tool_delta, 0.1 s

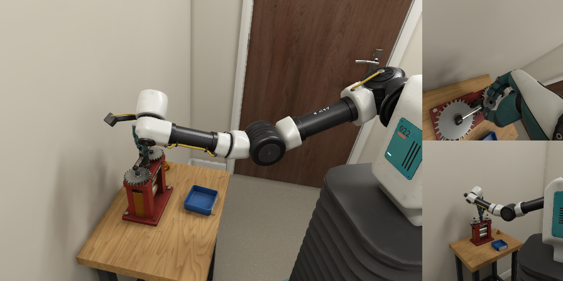R -189 539 721, 0 100 0, -43 0 90, 25, tips 15 25 124, 23 66 125, 7 64 125, -10 40 66, -22 39 60. Base. Camera 789, 3 57 82, 100 -4 0

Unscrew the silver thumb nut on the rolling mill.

R500500500500500458480t503532487i498485495m499486493r500500498l501500498 B500500500
